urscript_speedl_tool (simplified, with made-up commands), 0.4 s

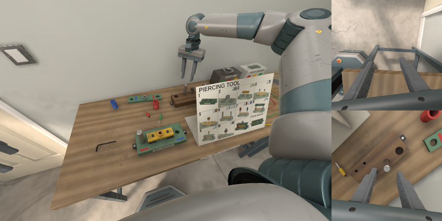R 131 371 595, 0 100 0, -84 0 54, 46. L -567 418 130, 0 100 0, -49 0 87, 60. Base. Head -17 48. Camera 1408, 0 75 66, 100 0 0

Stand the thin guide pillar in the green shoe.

right: speedl(in_tool([-0.001, 0.000, 0.130, 0.00, 0.00, 0.00]), a=5)
right: rq_move(163)
left: speedl(in_tool([0.000, 0.000, 0.000, 0.00, 0.00, 0.00]), a=5)
left: rq_move(136)
set_base([0.000, 0.000, 0.000])
set_head([0.00, 0.00])
